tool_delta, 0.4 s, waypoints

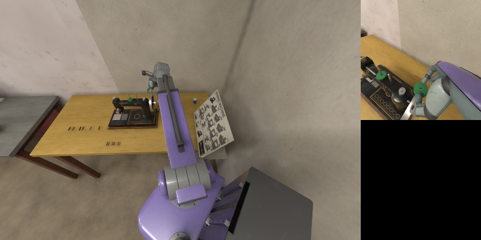R -212 577 703, -36 90 -24, -23 17 96, 10, tips 17 26 105, 18 68 105, 7 33 70, -8 29 64, -17 31 57. Base. Head -55 52. Camera 1669, 0 79 61, 100 0 0

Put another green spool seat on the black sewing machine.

R591502513524499436490t500509496i501490496m500500500r499500499l501500501 B500500500
